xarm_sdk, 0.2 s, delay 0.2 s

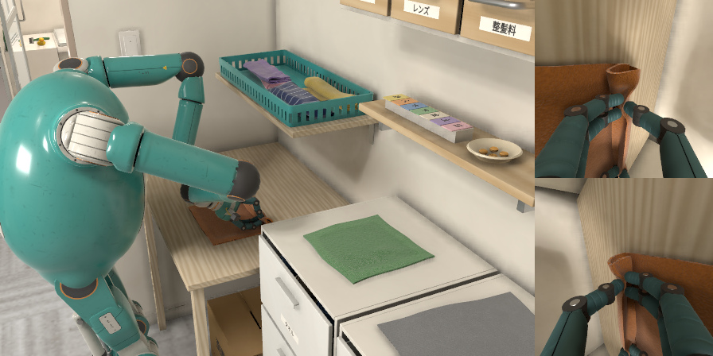R 455 -56 34, 81 2 -58, -58 0 -81, 0, tips 0 -9 144, 12 9 145, -12 8 145. L 454 97 34, 81 -3 -59, 59 1 81, 0, tips 0 8 144, 12 -8 145, -12 -10 145. Base. Camera -68 -1414 868, 34 83 -43, 92 -39 -3
right.set_servo_cartesian([455.0, -56.1, 34.1, -125.6, 0.9, -89.0])
right.set_gripper_position(2)
right.move_thumb(0.0, -8.8, 144.0)
right.move_index(11.5, 9.0, 145.1)
right.move_middle(-11.5, 8.1, 144.9)
left.set_servo_cartesian([454.4, 97.5, 34.2, 125.9, 1.4, 89.0])
left.set_gripper_position(1)
left.move_thumb(0.0, 8.3, 143.9)
left.move_index(11.5, -8.3, 144.8)
left.move_middle(-11.5, -9.8, 145.3)
base.move(0.0, 0.0, 0.0)

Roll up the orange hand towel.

right.set_servo_cartesian([444.4, -56.2, 32.0, -130.3, 1.1, -89.1])
right.set_gripper_position(0)
right.move_thumb(0.0, 3.5, 137.8)
right.move_index(11.5, 0.5, 141.9)
right.move_middle(-11.5, 0.1, 141.5)
left.set_servo_cartesian([444.2, 98.1, 31.6, 130.5, 1.7, 88.9])
left.set_gripper_position(0)
left.move_thumb(0.0, -2.8, 138.4)
left.move_index(11.5, 0.5, 141.1)
left.move_middle(-11.5, -1.0, 141.4)
base.move(-0.2, -0.1, 0.0)
